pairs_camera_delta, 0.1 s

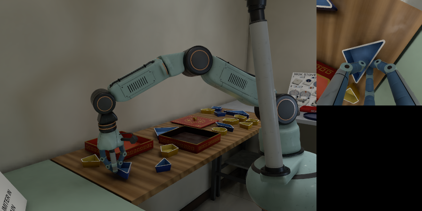R -152 223 953, 11 95 31, -73 29 -62, 0, tips 0 -9 146, 5 4 146, -5 4 145. Base. Camera 447, 0 -98 -20

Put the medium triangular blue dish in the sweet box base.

position x=+28 y=-28 z=+27 rotation rx=+0.0 ry=+2.9 rz=+0.6 grip=+19 thumb thumb_x=+0 thumb_y=+21 thumb_z=-13 index index_x=-22 index_y=-15 index_z=-19 middle middle_x=+23 middle_y=-15 middle_z=-19
